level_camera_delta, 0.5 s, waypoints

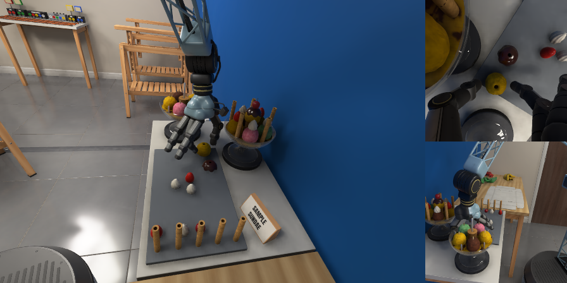R 21 410 544, 12 98 -18, -75 -3 -66, 61, tips 0 -43 176, 30 125 157, 0 41 178, -30 125 157. Camera 462, 7 59 81, 99 -12 0

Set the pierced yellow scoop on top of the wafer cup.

R501512500500500500501t500500500i500501500m500500500r500499501
